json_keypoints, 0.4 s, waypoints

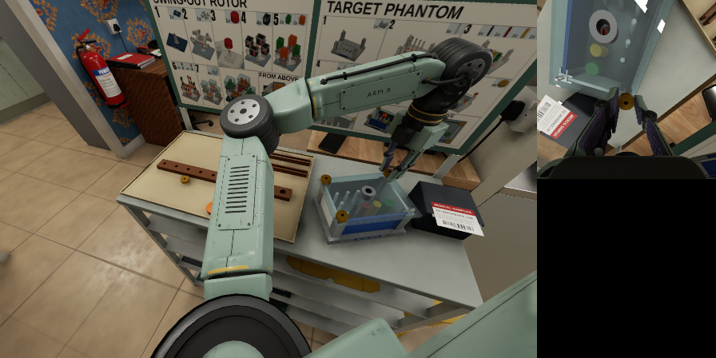R 455 -467 977, 0 0 -100, 100 5 0, 24. Base. Head -23 47. Camera 229 -31 1347, 63 -27 -73, -39 -92 0
{"arm": {"points": [454.7, -467.1, 1097.4, 432.8, -468.1, 977.4, 477.0, -466.0, 977.4]}, "base": [0.0, 0.0, 0.000], "head": [-0.401, 0.821]}

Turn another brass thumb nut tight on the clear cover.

{"arm": {"points": [454.1, -467.6, 1097.6, 424.9, -472.2, 977.6, 483.7, -462.7, 977.7]}, "base": [-0.1, -0.1, 0.001]}
